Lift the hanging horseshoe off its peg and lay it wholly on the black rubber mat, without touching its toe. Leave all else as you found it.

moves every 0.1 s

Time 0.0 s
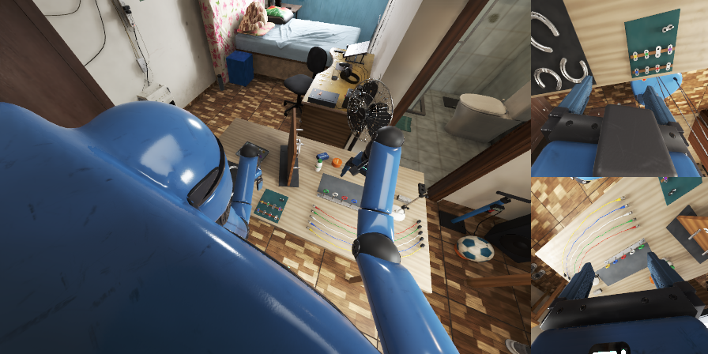C556 R590649347500600500430500572094e569616274 L484697376500600500570500428094e475651298

hold
B501500503
B502499510
L500500500 B504498520
B506498531
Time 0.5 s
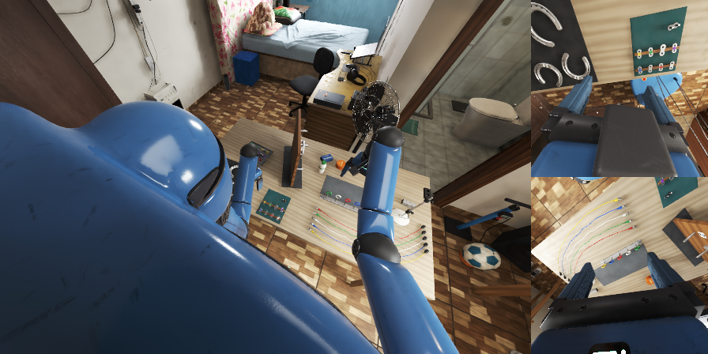C556 R590649348500600500430500572094e569616274 L484697377500600500570500428094e476651299

B508497540
B510497549
B512496557
B513496563
B514495568
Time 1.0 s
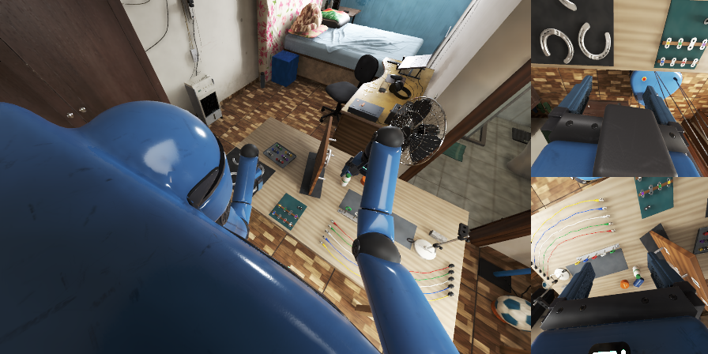C556 R590649347500600500430500572094e569616272 L484697376500600500570500428094e476651299

B515495573
B516495576
B516495577
B516495577
B515496576
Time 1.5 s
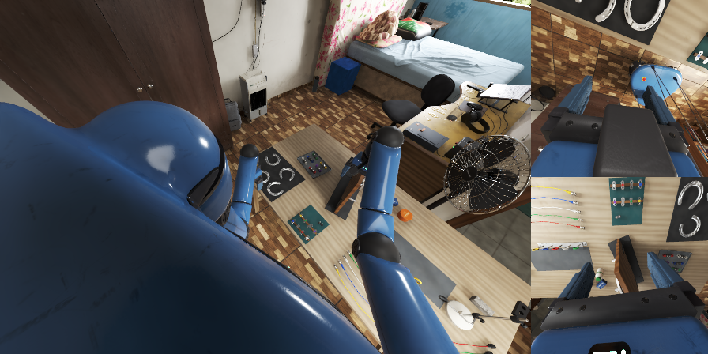C556 R590649347500600500430500572094e569616272 L484697376500600500570500428094e476651298

B515496573
R499499499 B514495569
B513495564
B512496557
B510497549
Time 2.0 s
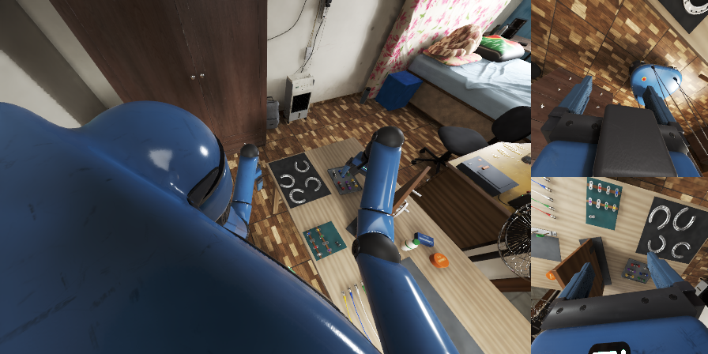C556 R590649347500600500430500572094e569616273 L484697376500600500570500428094e476651298

B508497541
B506498531
B505499521
B502499511
hold
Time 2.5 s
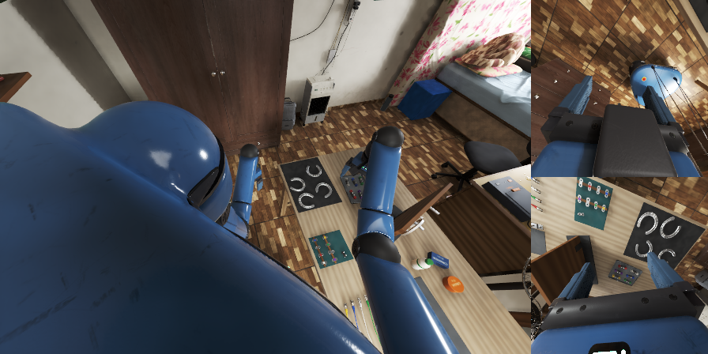C556 R590649347500600500430500572094e569616274 L485697376500600500570500428094e475651298

hold
hold
hold
hold
hold
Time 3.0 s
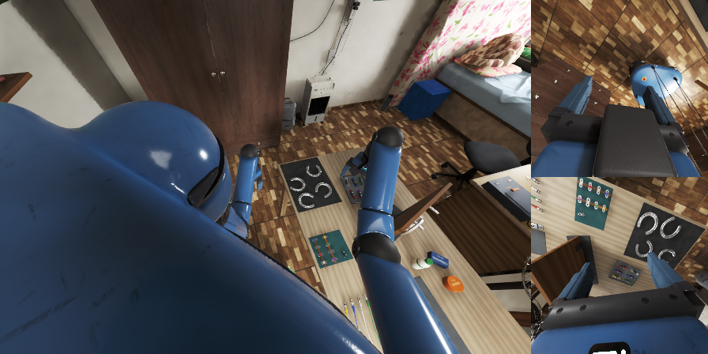C556 R590649347500600500430500572094e569616274 L484697376500600500570500428094e475651298

R505501498500502503460
R511502496500505506460
R517502493501508508460
R522503491501509511500
R525503489501511513460
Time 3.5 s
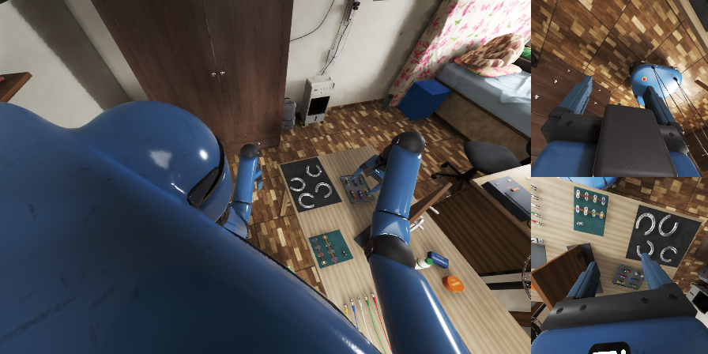C556 R598651344485599502441490580067e576615273 L484697377500600500570500428094e475651298

R525501489502512514466
R524500488502512514500
R524499488502512514500
R524497487502512514500
R524496486502512514500
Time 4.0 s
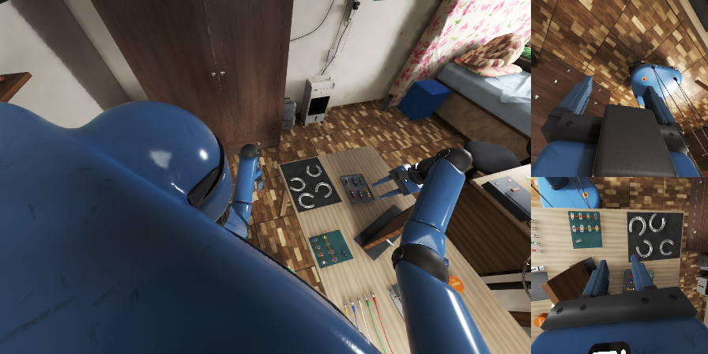C556 R612650337460591512467474591040e590613267 L484697376500600500570500428094e475651298

R523495486503512514500
R523494486503512514500
R523493486503512514500
R523492485503513513500
R522491484504512513500
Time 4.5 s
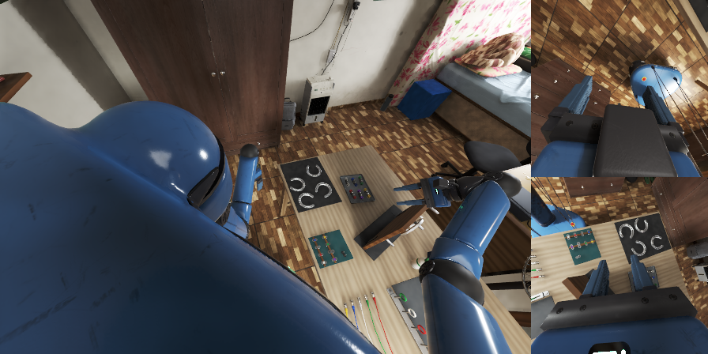C556 R625647329443577529497463593040e602612258 L484697376500600500570500428094e475651298

R522490484504512514500
R523489484504512514500
R523488483504512514500
R522488482504512514500
R522488482505511514500
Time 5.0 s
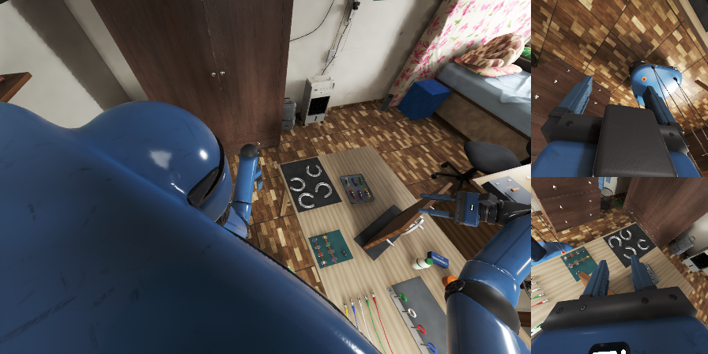C556 R638640320433556548529460587040e611612248 L484697376500600500570500428094e475651298

R522488481505511514500
R522487480505511514500
R521487479505511514500
R520487479505511514500
R519488479505511514500
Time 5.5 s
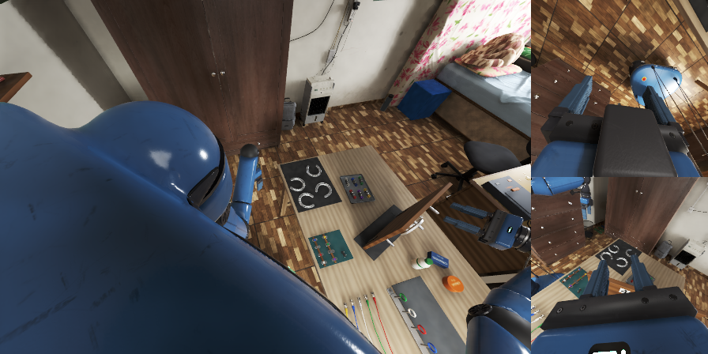C556 R650633309433532567557464574040e616613237 L484697377500600500570500428094e475651298

R519489479506510515500
R518490479506510515500
R516491480505509514500
R511494482505508514500
R507496485505507513500
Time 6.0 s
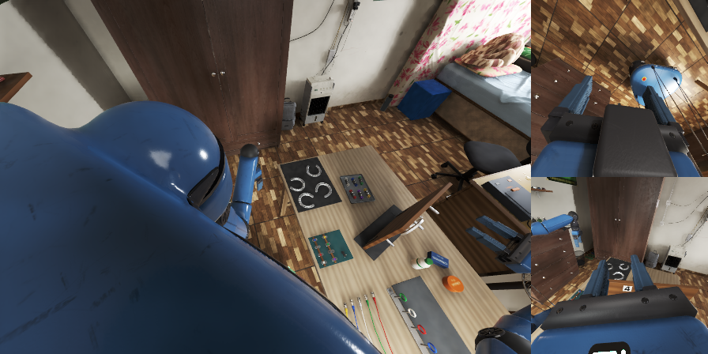C556 R659629298441507581578477559040e618616227 L484697377500600500570500428094e475651298

R503499491503505510500
R501500496502503506500
R499500499501501503500
hold
R500500500
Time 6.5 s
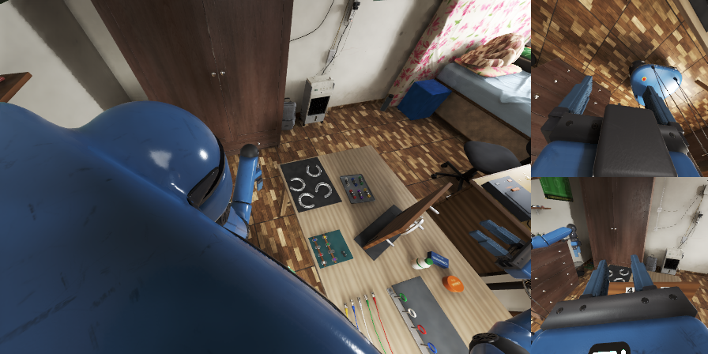C556 R659629296444500583582482555040e616619224 L484697376500600500570500428094e475651298

hold
hold
R499502500 L500502500
R499507500e500507500 L500507500e500507500
R500512500e500513500 L500512500e500513500
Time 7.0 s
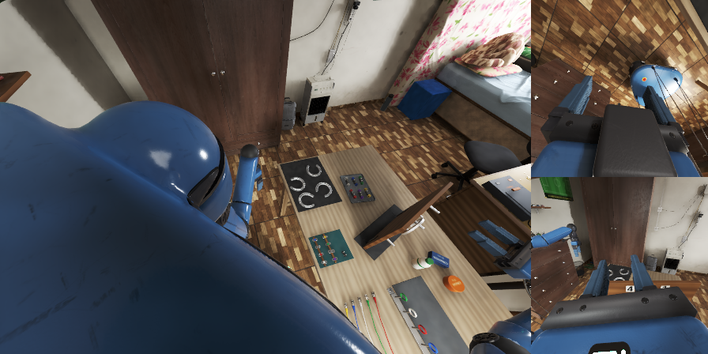C556 R659629296444500583581482555040e616618225 L485697377500600500570500428094e475651298

R500515500e500517500 L500515500e500518500
R500519500e501518500 L500519500e500519500
R500524500e501518500 L500524500e500520499
R500524500e501518500 L500524499e500520499
R500520500e501519500 L500521499e500520499
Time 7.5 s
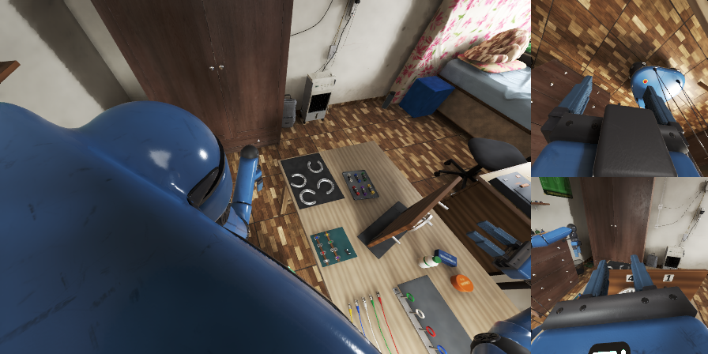C556 R659631296444500583581482555040e616618224 L484699376500600500570500428094e475650298

R500519500e500520500 L499519500e500520500
R500519500e500520500 L499519500e500520500
R500520500e500520500 L500519500e500520500
R500520499e500520500 L500520500e500520500
R500519499e500520500 L500519500e500520500
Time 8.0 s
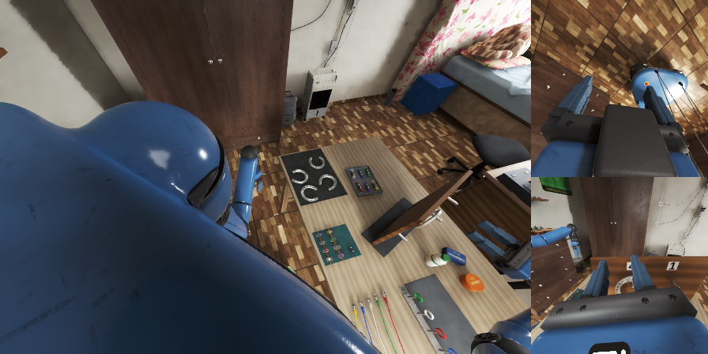C556 R659631296444500583581482555040e617618224 L484699376500600500570500428094e475650298

R500520500e500520500 L500520500e500520500
R499519500e500520500 L500519500e500520500
R499518500e500520500 L500518500e500519500
R500519500e500519500 L500519500e500519500
R500519500e500519500 L500519500e500520500
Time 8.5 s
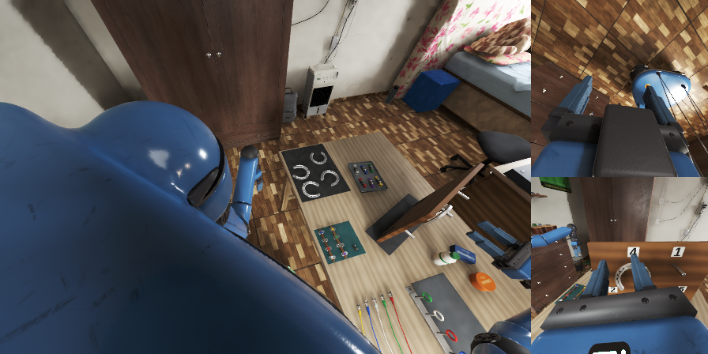C556 R659631296444500583581482555040e617618224 L485699376500600500570500428094e475650298

R500519500e500520500 L500519500e500520500
R500519500e500520500 L500519500e500520500
R500519500e500520500 L500519500e500520500
R500520500e500520500 L500520500e500520500
R500520500e500520500 L499520500e500520500
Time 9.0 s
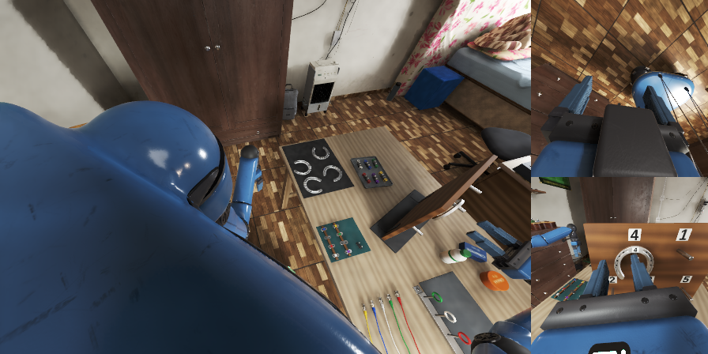C556 R659631296444500583581482555040e617618224 L485699377500600500570500428094e475650298

R500519500e500520500 L499519500e500520500
R500518499e500520500 L500518499e500520500
R499519499e500520500 L500519499e500520500
R499518500e500520500 L500518500e500519500
R500514500e499520500 L500514500e500519501
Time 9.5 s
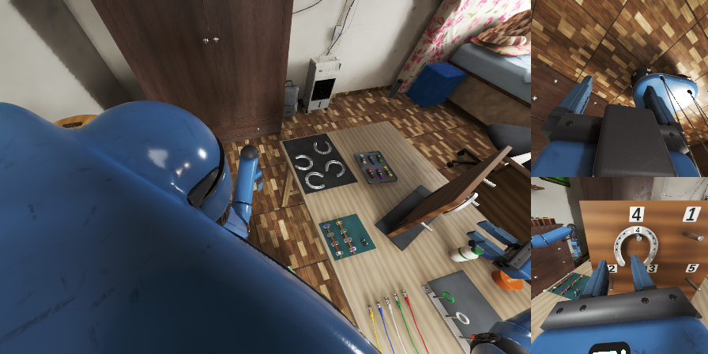C556 R659630296444500583581482555040e616618224 L484698377500600500570500428094e475650298

R500509500e500516500 L500509500e500515501
Re500507500 L500504500
hold
hold
hold
hold
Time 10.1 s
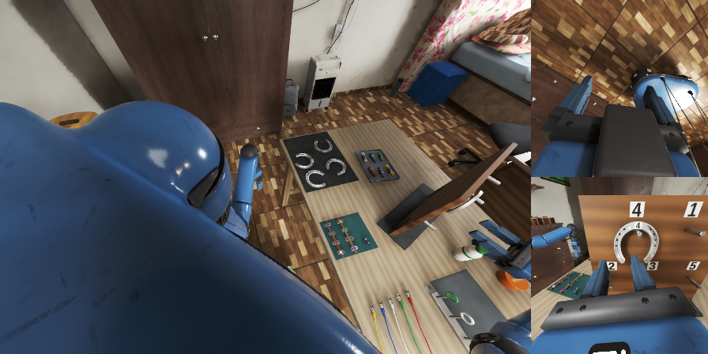C556 R659629296444500583581482555040e616619224 L485697377500600500570500428094e475651298

R495500505
R489500511
R484499518
R482498522
R484500521
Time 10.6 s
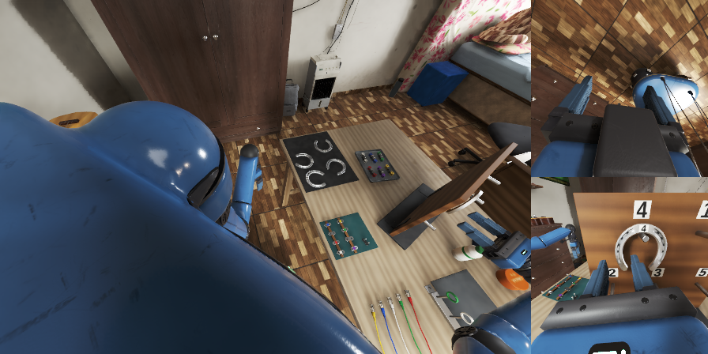C556 R653628304444500583581482555040e611624227 L485697377500600500570500428094e475651298

R488500516
R492500511
R495500507
hold
hold
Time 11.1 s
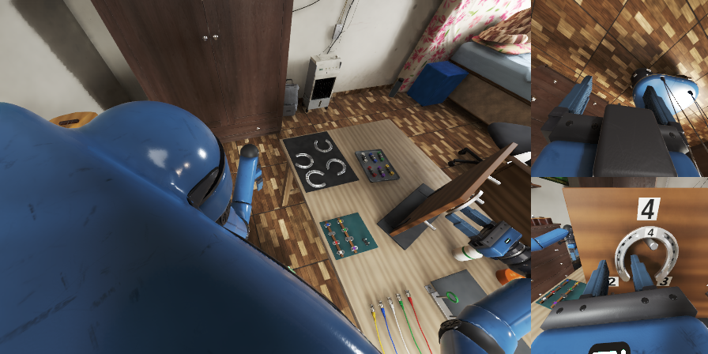C556 R649628309444500583581482555040e608626229 L484697376500600500570500428094e475651298

R500500500500499500460
hold
R500500500500500500500
hold
hold
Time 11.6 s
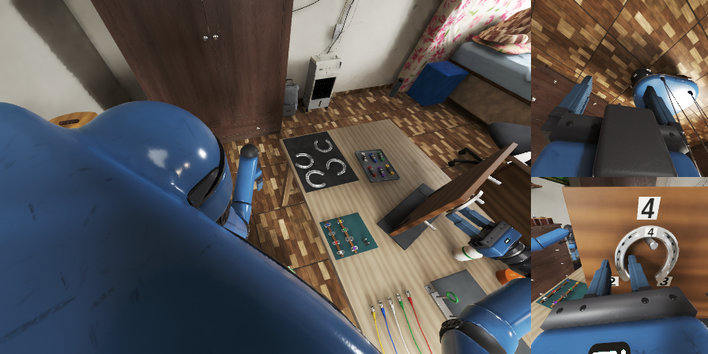C556 R649629309443500582581482556025e608625229 L484697376500600500570500428094e475651298

hold
hold
hold
R501499499
R503496496
R505493491
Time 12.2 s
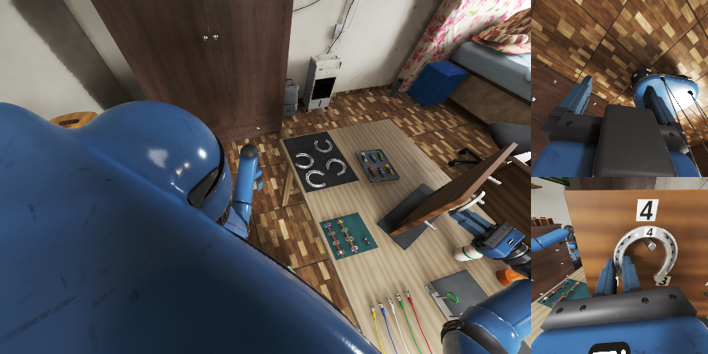C556 R650628308443500582581482556016e609625229 L484697376500600500570500428094e475651298

R510494483
R515496477
R514498479
R510500486 L500500500
R505500493
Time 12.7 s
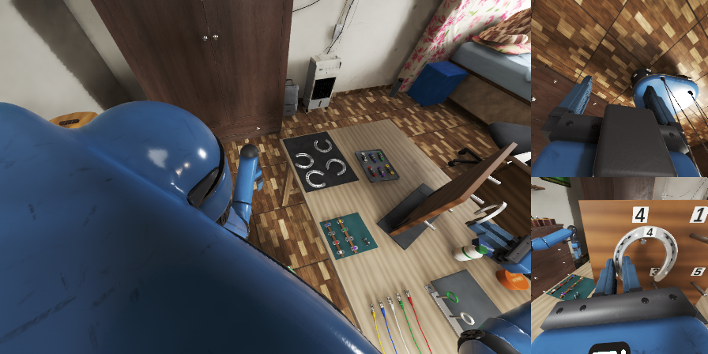C556 R656626299443500582581482556016e613622225 L484697377500600500570500428094e475651298

hold
hold
hold
R496502493500501500500
R492506484499502500500
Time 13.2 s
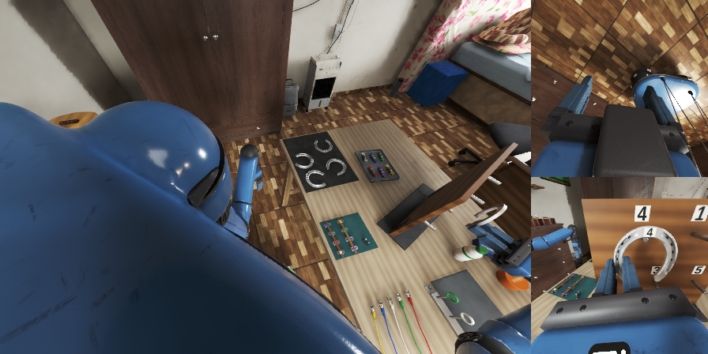C556 R655627296444501583582482555016e612623224 L484697376500600500570500428094e475651298

R485512476497502501500
R478519472495502501500
R471524472494503501500
R465526475493503502500
R461527480491502502500
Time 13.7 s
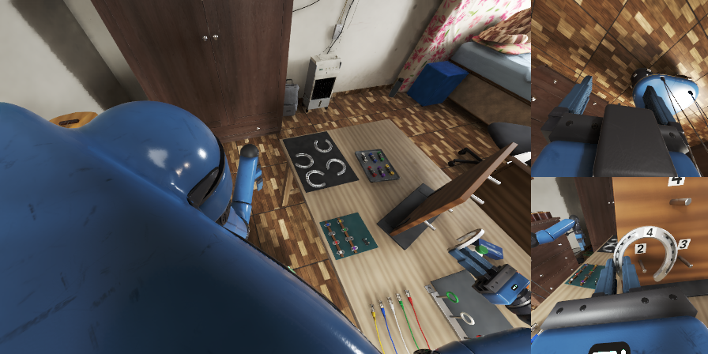C556 R640640282449510586585491551016e595640215 L484697377500600500570500428094e475651298

R458527485490501501500
R455525490488501500500
R453523495487500500500
R452520500486499499500
R453518505484498498500
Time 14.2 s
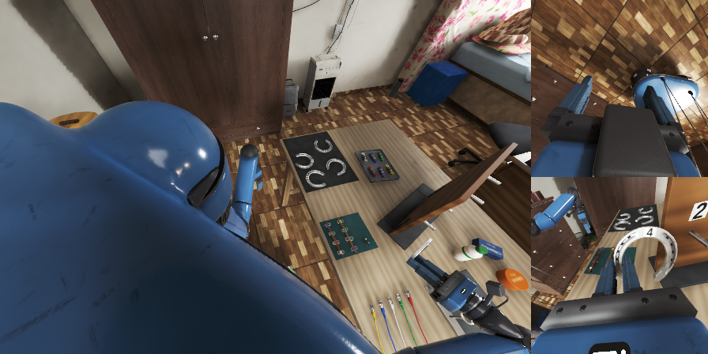C556 R614653279451532581586503551016e570650210 L485697377500600500570500428094e475651298

R457516509483498496500
R463514513484497495500
R470512517485496493500
R475511521485496492500
R481510527485496491500
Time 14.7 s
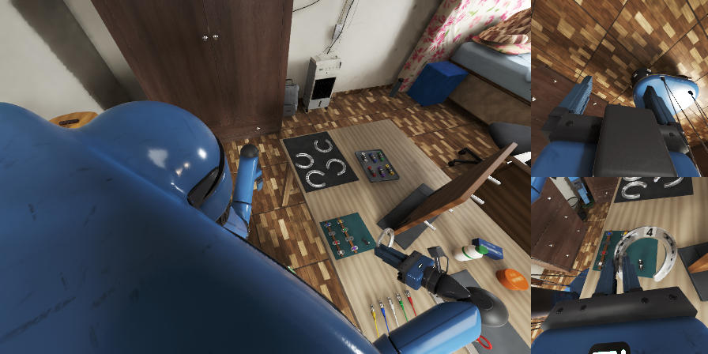C556 R596660288452561563583509555016e560652211 L485697377500600500570500428094e475651298

R485508532486496490500
R488506537487497489500
R491505541488497488500
R492504545489497488500
R492503547490498488500
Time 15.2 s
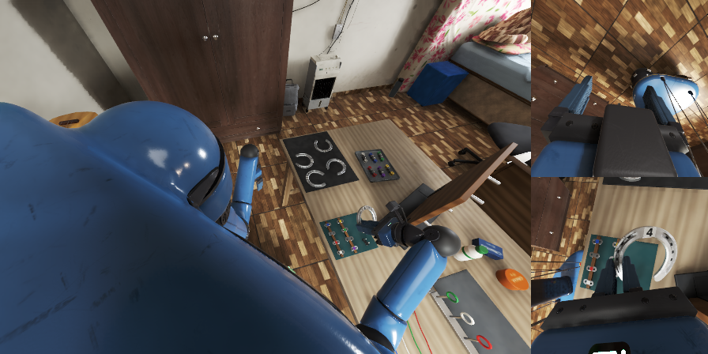C556 R590664311465583543581505558016e566649226 L484697377500600500570500428094e475651298

R492501548490498488500
R492500548490499488500
R492500548489499488500
R492500546489500488500
R493500543488500488500
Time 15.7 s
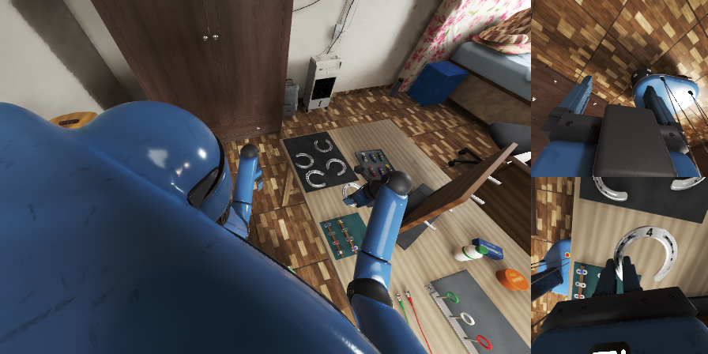C556 R585665337485596522580499560016e568637251 L484697376500600500570500428094e475651298

R495501537487500489500
R498503528488500490500
R500506518489500492500
R501506509491500495500
R502505504495500497500
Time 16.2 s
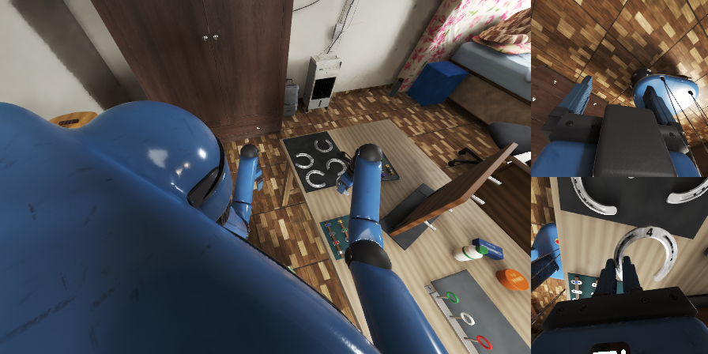C556 R584667349500600501580500560016e565621271 L485697376500600500570500428094e475651298

R502503501498500499500
hold
hold
hold
B503506502
B509515505
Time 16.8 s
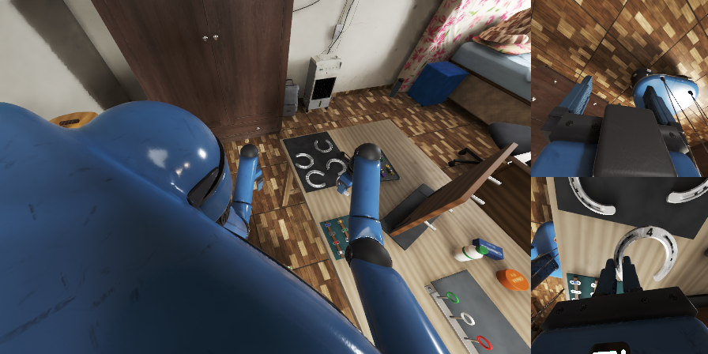C555 R584668350500600500580500560016e565620273 L484697377500600500570500428094e475652299

R499500502 B515526509
B520536512
B524544514
B528550516
B529553518
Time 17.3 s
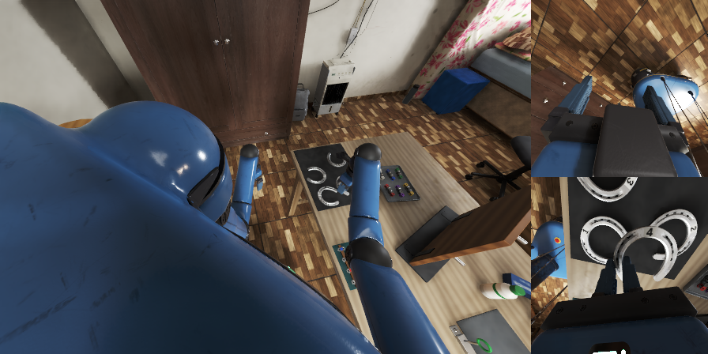C556 R585668349500600500580500560016e565620272 L484697376500600500570500428094e475651298

B530554518
B530553517
B528550516
B524545515
B521538513
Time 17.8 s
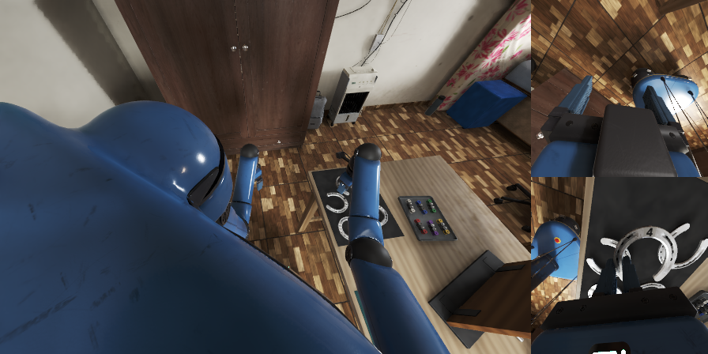C556 R585668349500600500580500560016e565620271 L484698376500600500570500428094e475651297

B516528510
B510518506
B504508503
hold
hold
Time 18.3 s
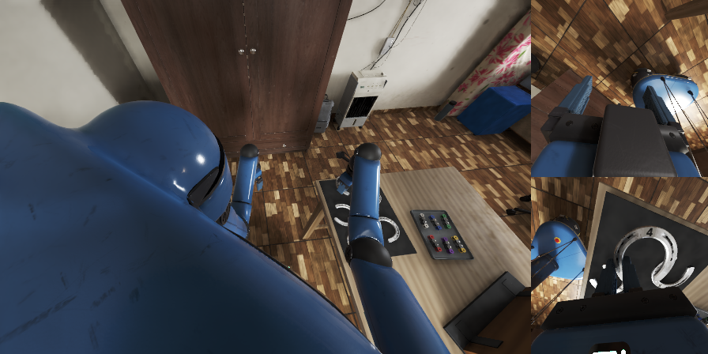C556 R585668349500600500580500560016e566620272 L485697376500600500570500428094e475651298

hold
hold
hold
R500508502
R500517502
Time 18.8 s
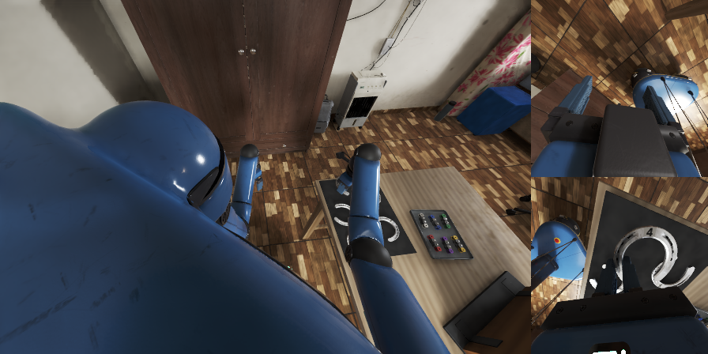C556 R585669349500600500580500560016e566619272 L485697376500600500570500428094e475651298

R500524502
R500528502
R500524502
R500516501
R500509501
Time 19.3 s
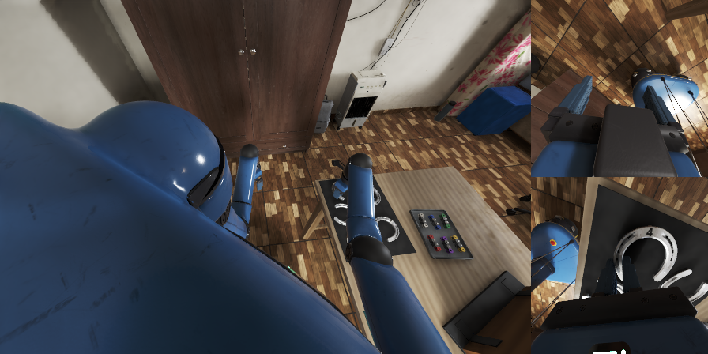C556 R585682350500600500580500560016e566619273 L484697376500600500570500428094e475651298

R500506500
hold
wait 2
R500502499500500500516
hold
hold
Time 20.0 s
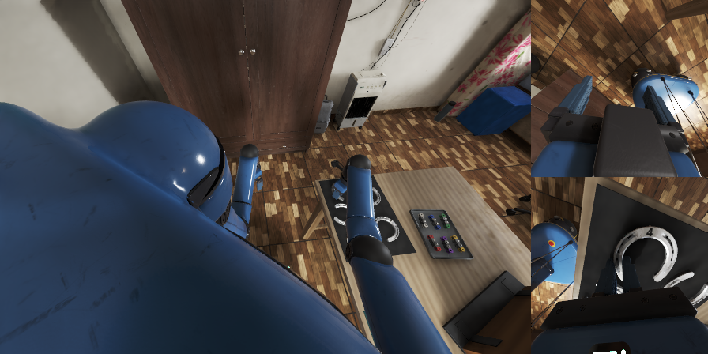C556 R585683351500600500580500560016e566618273 L485697377500600500570500428094e475651298

hold
hold
hold
R499496499
R500488499
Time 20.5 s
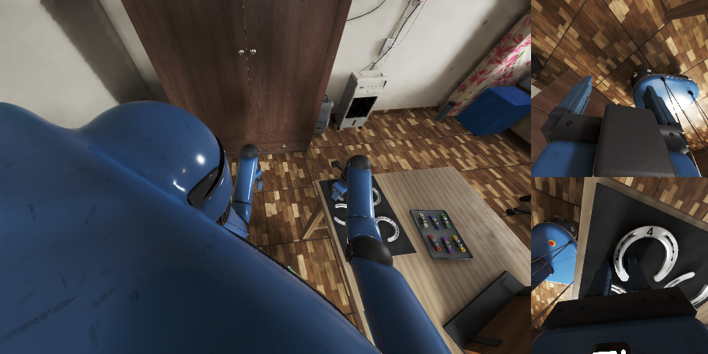C556 R585683350500600500580500560032e565619273 L485697377500600500570500428094e475651298

R500475500500500500528
R500463500
R500456501
R500456500
R500463500
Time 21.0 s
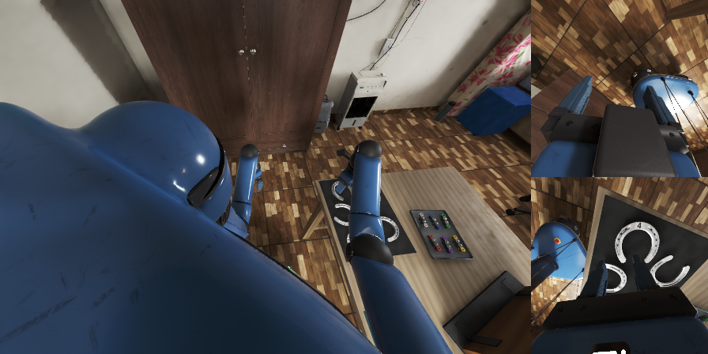C556 R585663351500600501580500560053e566618274 L485697377500600500570500428094e475651298

R500476500
R500488500
R500495500
hold
hold
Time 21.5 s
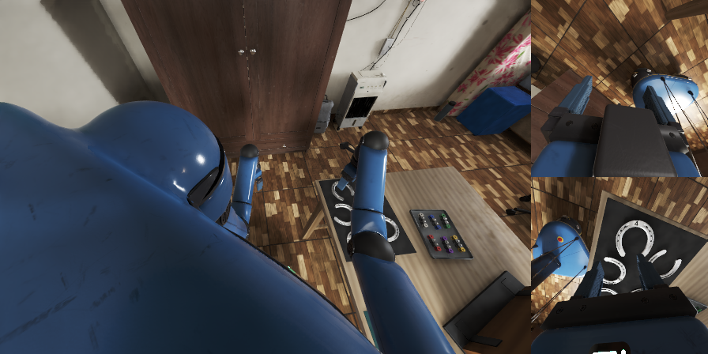C556 R585656351500600500580500560060e566616275 L484697377500600500570500428094e475651298

hold
hold
hold
hold
hold
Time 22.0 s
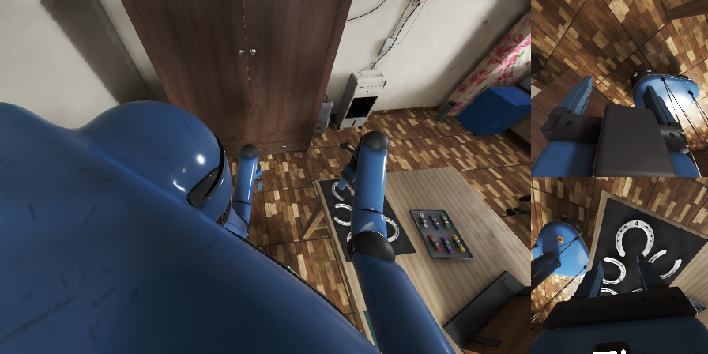C556 R585656351500600500580500560060e566616275 L484697377500600500570500428094e475651298

hold
hold
hold
hold
hold
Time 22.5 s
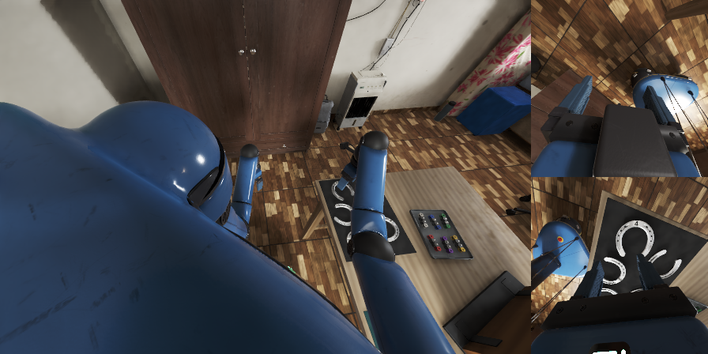C556 R585656351500600500580500560060e566616275 L484697377500600500570500428094e475651298

done
